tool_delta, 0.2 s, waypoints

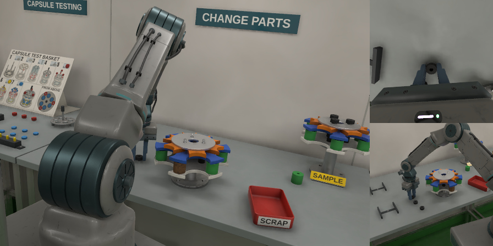R -123 461 1023, -1 100 0, 100 1 7, 26. Base. Camera 476, 3 30 95, 100 -8 0

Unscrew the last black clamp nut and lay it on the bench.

R501500502500500500517 B500500500
